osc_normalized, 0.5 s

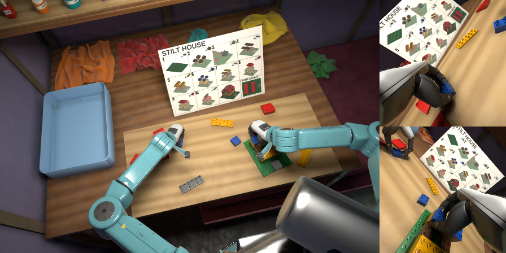R 520 -61 859, 2 0 -100, 98 20 2, 25, tips 14 26 124, 22 66 125, 5 66 124. L 600 235 811, 0 0 -100, -92 38 0, 25, tips 16 -27 124, 24 -67 125, 7 -67 125. Base. Camera 114 217 1851, 46 -4 -89, -20 -98 -7

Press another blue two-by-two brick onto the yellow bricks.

[0.002, 0.001, -0.015, 0.000, 0.000, 0.000, 0.79, 0.006, 0.002, 0.004, 0.000, 0.000, 0.000, 0.000, 0.000, 0.000, 0.000, 0.000, 0.000, 0.000, 0.000, 0.000, 0.78, -0.012, 0.046, 0.034, 0.006, -0.021, 0.014, 0.000, -0.022, 0.013, 0.000, 0.000, 0.000]
